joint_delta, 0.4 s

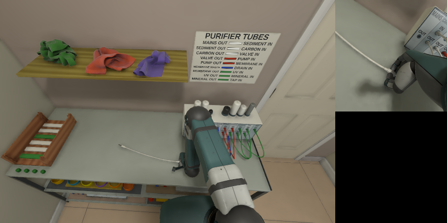R joints -12 81 116 -57 21, 450 110 795, 4 22 -97, 100 -7 2, 1, tips 18 35 105, 19 58 106, 6 43 71. Torso joints 844. Base. Head 2 48. Camera 18 176 1794, 67 2 -74, 4 -100 0

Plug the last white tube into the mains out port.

R511471452591170499t500499501i500499501m500500496
